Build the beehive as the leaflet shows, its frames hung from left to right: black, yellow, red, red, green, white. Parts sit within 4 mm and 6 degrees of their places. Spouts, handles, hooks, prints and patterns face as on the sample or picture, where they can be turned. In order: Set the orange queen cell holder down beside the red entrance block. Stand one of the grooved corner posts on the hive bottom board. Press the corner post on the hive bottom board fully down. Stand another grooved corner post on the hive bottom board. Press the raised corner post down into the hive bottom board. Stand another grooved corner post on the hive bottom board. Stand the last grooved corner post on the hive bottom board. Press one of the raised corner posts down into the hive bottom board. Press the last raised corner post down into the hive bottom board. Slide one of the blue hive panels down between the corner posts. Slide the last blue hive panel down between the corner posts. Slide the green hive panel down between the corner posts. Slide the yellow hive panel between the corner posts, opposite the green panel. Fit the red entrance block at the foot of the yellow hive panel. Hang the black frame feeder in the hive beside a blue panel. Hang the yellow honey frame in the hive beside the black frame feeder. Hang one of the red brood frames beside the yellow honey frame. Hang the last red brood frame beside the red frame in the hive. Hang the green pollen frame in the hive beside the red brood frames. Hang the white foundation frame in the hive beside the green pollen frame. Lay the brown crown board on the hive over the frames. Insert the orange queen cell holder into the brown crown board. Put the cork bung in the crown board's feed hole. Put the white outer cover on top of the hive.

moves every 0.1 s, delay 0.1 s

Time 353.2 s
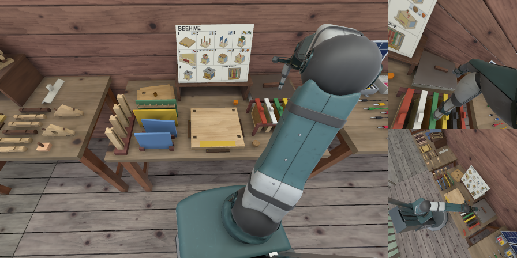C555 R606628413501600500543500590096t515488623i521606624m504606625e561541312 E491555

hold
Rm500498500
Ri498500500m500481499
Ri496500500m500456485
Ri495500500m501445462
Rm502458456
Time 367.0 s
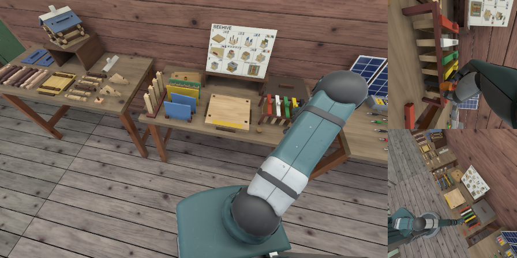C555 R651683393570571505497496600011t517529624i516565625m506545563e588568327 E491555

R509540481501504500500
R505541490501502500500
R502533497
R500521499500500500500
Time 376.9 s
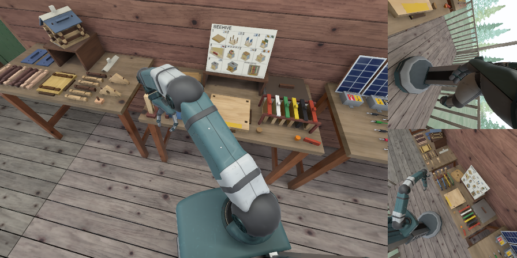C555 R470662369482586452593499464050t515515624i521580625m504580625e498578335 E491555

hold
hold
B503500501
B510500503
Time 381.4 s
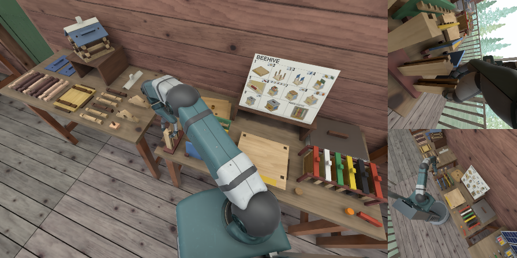C555 R470678370481586452593500464024t518530624i523569625m504568624e496587338 E491555

hold
hold
R500491500
R500482500500499502500
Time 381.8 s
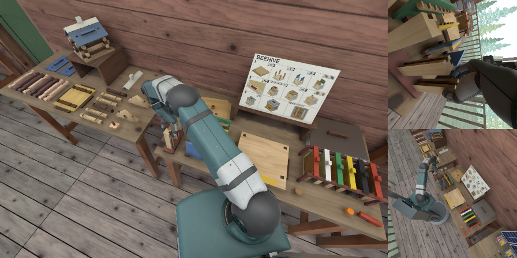C555 R470678370481586452593500464024t518530624i524569625m505568624e496587338 E491555

R499476502500494509500
R498475505501488516500
R498476506501484520500
R498478506502481521500
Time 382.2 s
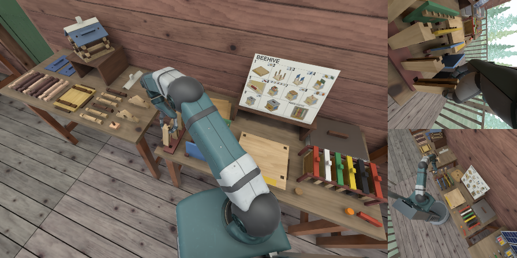C555 R469669371474583450596515475024t518530624i524569625m505568624e498579336 E491555

R497479507503479521500
R496479508504478521500
R496479507505477520500
R495479507506477518500
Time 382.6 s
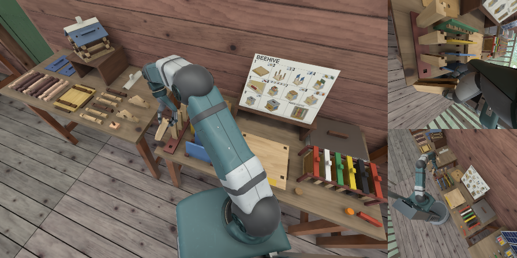C555 R467660374466576444590544505024t518530624i524569625m505568624e503567332 E491555

R495479507506476517500
R495479507507475516500
R496479506507474515500
R496478506508474514500
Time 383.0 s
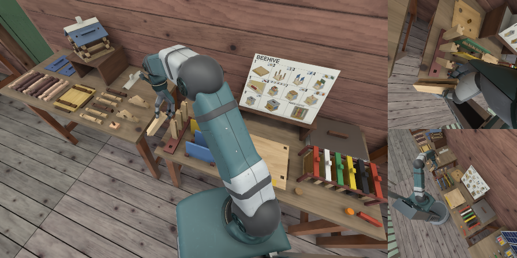C555 R465651376469573439568562539024t518530624i524569625m505568624e507558326 E491555

R495478506509474512500
R494479507510474511500
R494479506510473510500
R495479505511473509500
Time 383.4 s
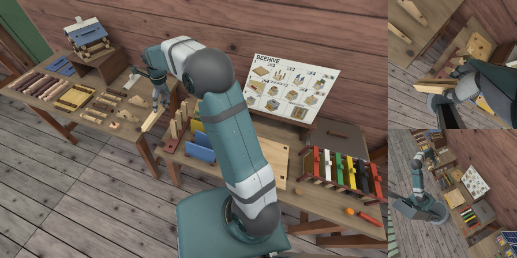C555 R463642379479576439536564567024t518530624i524569625m505568624e511551321 E491555

R495478505511473508500
R495478505512473506500
R494479505512473505500
R494479504513473505500
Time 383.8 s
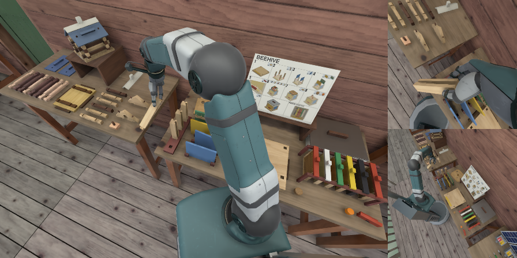C555 R461633382494584446499554584024t518530624i524569625m505568624e514546315 E491555

R494479503514473504500
R494479503515474503500
R494479503515474502500
R494479503515474500500
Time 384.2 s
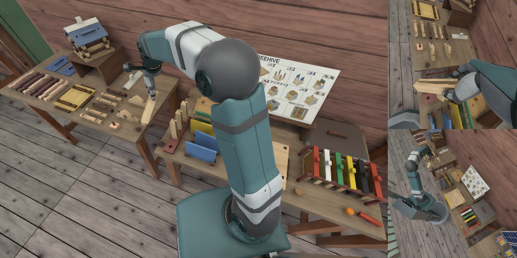C555 R459625384507594465464535586024t518530624i524569625m505568624e517541309 E491555

R495479502516474499500
R495479502517475499500
R495480501518476498500
R495480502518476497500
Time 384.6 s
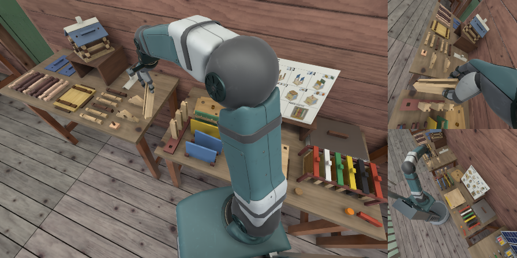C555 R458617386516598493434516573024t518530624i524569625m505568624e520537302 E491555

R495480502519476496500
R495481502519477496500
R496482501519479496500
R496484501518482495500
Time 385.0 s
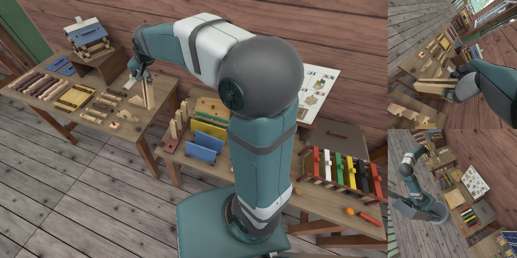C555 R456608388518595526413503549024t518530624i524569625m505568624e524534296 E491555

R497487501515485496500
R498491501511490497500
R499495501506495498500
R500498500502498499500
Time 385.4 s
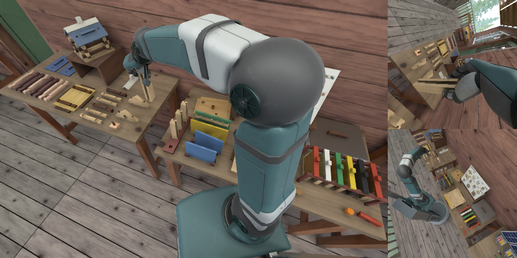C555 R455603390516587547405500532024t518530624i524569625m505568624e526532291 E491555

hold
R500500500
B500500499
B500500495
B500500488
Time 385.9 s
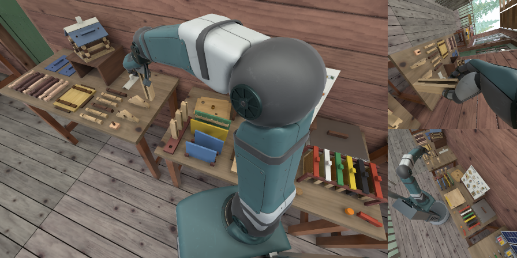C555 R455603390516586548405500532024t518530624i524569625m505568624e526532291 E491555

B500500479
R501500500 B500500470
B500500462
R501500501 B500500454
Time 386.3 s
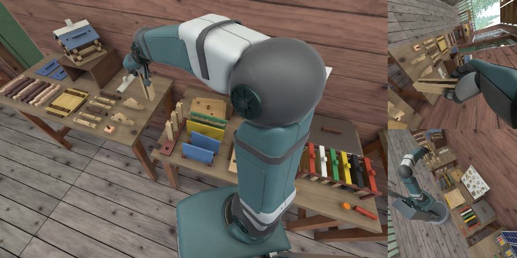C555 R455603390516586548405500532024t518530624i524569625m505568624e526532291 E491555

B500500447
B500500440
R501499500 B500500434
B500500428
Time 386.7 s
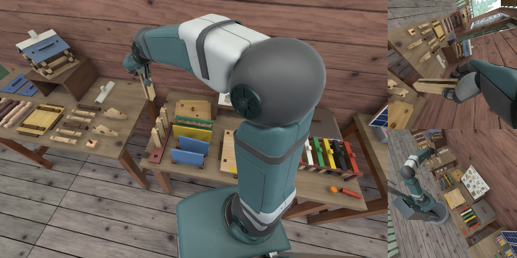C555 R455603390516586548405500532024t518530624i524569625m505568624e526532291 E491555

B500500424
R501500500 B500500421
B500500418
B500500415
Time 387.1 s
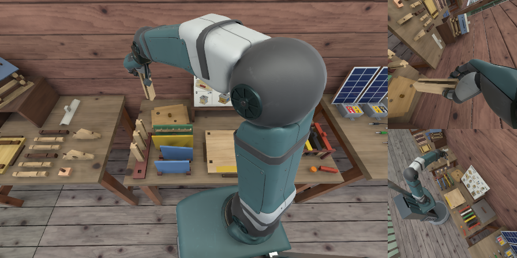C555 R455603390516586548405500532024t518530624i524569625m505568624e527532291 E491555

B500500413
R501500501 B500500413
B500500414
B499500416
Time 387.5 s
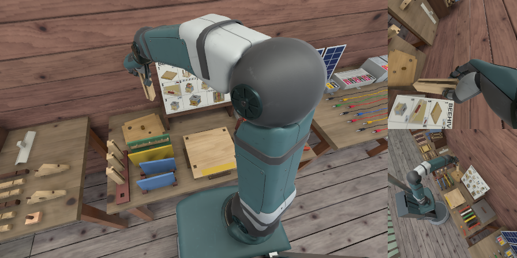C555 R455603390517586548405500532024t518530624i524569625m505568624e527532291 E491555

B499500419
B500500422
B500500425
R500500500 B500500431
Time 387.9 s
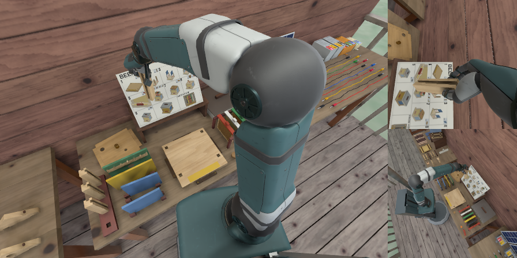C555 R455603390517586548405500532024t518530624i524569625m505568624e526532291 E491555

B500500438
B500500444
B500500451
R500499500 B500500458
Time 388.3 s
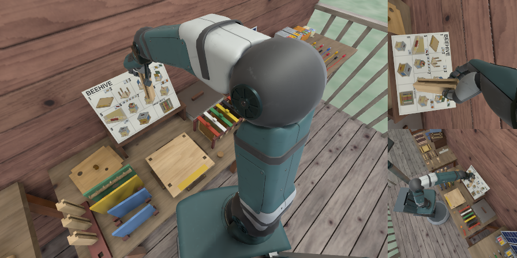C555 R455603390516586548405500532024t518530624i524569625m505568624e526532291 E491555

B500500467
B500500475
R500500500 B500500483
R499500499
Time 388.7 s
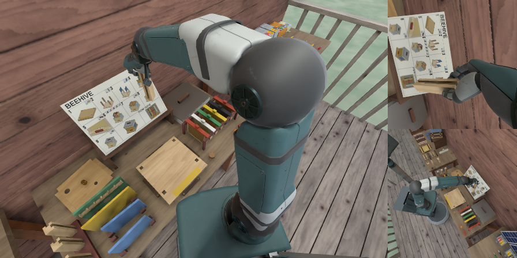C555 R455603390516586548405500532024t518530624i524569625m505568624e526532291 E491555

B495500496
B486500494
B473500488
R501498498 B461500482
